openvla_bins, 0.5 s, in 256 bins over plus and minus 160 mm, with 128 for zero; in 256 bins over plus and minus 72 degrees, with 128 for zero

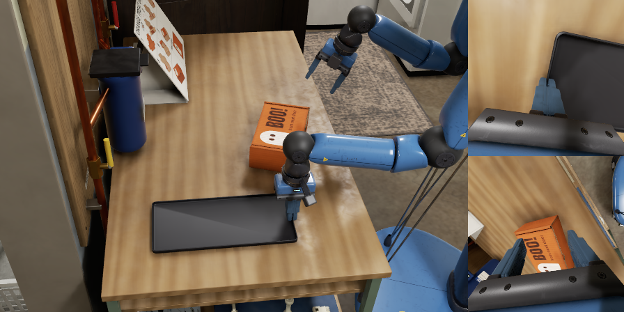R 258 -220 1610, -37 65 66, 85 53 -4, 74. L 149 149 1412, -1 76 65, -99 7 -9, 3. Base. Camera 1822, 1 -76 -65

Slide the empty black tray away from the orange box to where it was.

128 128 128 128 128 128 200 92 130 124 128 128 128 0 128 128 128
